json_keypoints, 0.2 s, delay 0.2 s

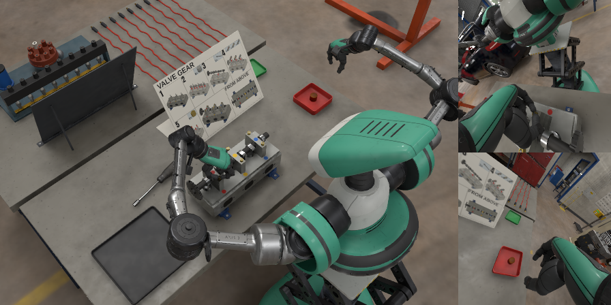R 472 -399 250, 0 0 -100, 97 -25 0, 23, tips 15 21 125, 15 73 125, 6 44 74, -10 40 66, -21 39 59. L 418 191 154, 0 0 -100, 65 76 -1, 0, tips 19 -35 106, 18 -56 109, 6 -45 63, -10 -43 56, -22 -42 51. Base. Camera -263 698 1404, 47 -38 -80, -65 -76 -2
{"right": {"points": [472.2, -399.0, 370.4, 451.3, -393.8, 250.4, 492.7, -404.6, 250.3], "thumb": [14.9, 20.6, 124.7], "index": [15.0, 73.2, 125.1], "middle": [5.8, 43.5, 74.3], "ring": [-9.6, 40.2, 65.6], "little": [-21.3, 38.9, 59.4]}, "left": {"points": [418.5, 191.3, 274.4, 424.7, 198.4, 154.4, 411.6, 183.2, 154.5], "thumb": [19.1, -35.4, 106.1], "index": [18.4, -55.9, 108.7], "middle": [6.4, -44.6, 62.8], "ring": [-10.4, -43.1, 55.9], "little": [-22.1, -41.9, 50.9]}, "base": [0.0, 0.0, 0.000]}

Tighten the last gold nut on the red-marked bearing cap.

{"right": {"points": [472.4, -399.1, 370.2, 451.5, -393.9, 250.3, 492.8, -404.6, 250.2], "thumb": [15.0, 20.6, 124.7], "index": [15.0, 73.4, 125.2], "middle": [5.7, 43.6, 74.5], "ring": [-9.7, 40.2, 65.1], "little": [-20.7, 39.2, 59.6]}, "left": {"points": [419.2, 189.9, 273.9, 426.2, 198.7, 153.9, 411.3, 182.6, 153.9], "thumb": [19.9, -34.2, 106.3], "index": [17.5, -58.2, 108.4], "middle": [6.4, -44.6, 62.7], "ring": [-10.8, -42.7, 55.5], "little": [-21.6, -41.7, 51.4]}, "base": [0.1, 0.1, 0.000]}
